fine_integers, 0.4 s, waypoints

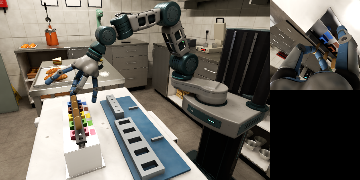R 676 -221 1019, 57 -8 -82, 13 99 0, 2, tips 0 -10 157, 97 0 156, 0 11 157, -97 0 155. Base. Camera 776 420 1297, -48 -77 -41, -85 53 0
67617,-22149,101859,1703,25240,-548,209,0,-1003,15655,9694,0,15594,0,1106,15716,-9744,0,15541,0,0,0

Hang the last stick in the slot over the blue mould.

67641,-22153,101859,1703,25237,-549,1009,0,-1458,15657,11222,0,14780,0,1497,15733,-11264,0,14731,2,0,-3
